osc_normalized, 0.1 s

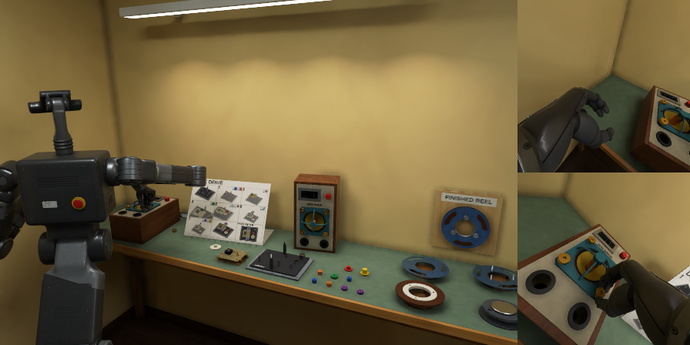R 418 -174 154, 1 1 -100, 96 -27 0, 14, tips 15 32 124, 23 63 125, 6 60 125, -10 42 56, -22 41 51. L 403 130 221, 25 -66 -71, -94 -35 0, 29, tips 15 -25 124, 24 -68 125, 6 -69 126, -10 -40 66, -21 -39 60. Base. Camera -1505 -610 836, 96 -7 -26, -8 -100 -2

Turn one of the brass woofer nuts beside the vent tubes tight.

[0.003, 0.000, 0.002, -0.003, -0.007, -0.017, 0.99, 0.000, 0.000, 0.000, 0.000, 0.000, 0.000, 0.000, 0.000, 0.000, 0.000, 0.000, 0.000, 0.000, 0.000, 0.000, 0.002, 0.003, -0.001, 0.000, 0.000, 0.000, 0.39, 0.000, 0.000, 0.000, 0.000, 0.000, 0.000, 0.000, 0.000, 0.000, 0.000, 0.000, 0.000, 0.000, 0.000, 0.000, 0.000, 0.000, 0.000]
